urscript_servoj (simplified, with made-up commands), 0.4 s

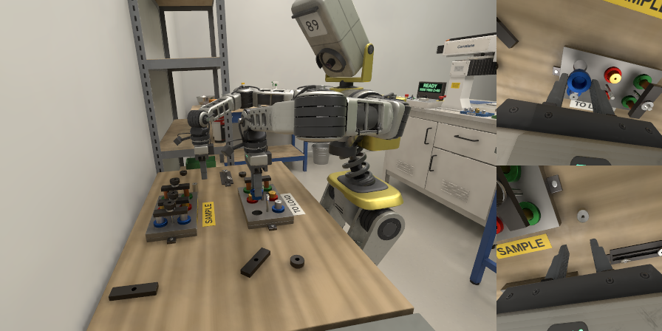R joints 95 28 -103 79 -83 80 51, 518 -136 83, 0 0 -100, -1 -100 0, 38. L joints 101 36 -102 118 95 -81 81, 362 105 108, 0 1 -100, 0 -100 -1, 39. Torso joints 424. Base. Camera 494 814 440, -14 -93 -33, -99 17 -4
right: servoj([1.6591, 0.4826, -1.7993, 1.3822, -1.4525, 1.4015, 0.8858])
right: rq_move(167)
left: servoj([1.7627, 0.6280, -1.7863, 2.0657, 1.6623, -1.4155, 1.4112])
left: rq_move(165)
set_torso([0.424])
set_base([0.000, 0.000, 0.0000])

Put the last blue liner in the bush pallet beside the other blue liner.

right: servoj([1.6133, 0.4132, -1.8092, 1.1485, -1.4445, 1.3803, 0.7233])
left: servoj([1.7017, 0.6086, -1.8685, 2.0556, 1.5610, -1.3265, 1.4305])
left: rq_move(188)
set_torso([0.423])
set_base([0.000, 0.000, 0.0001])
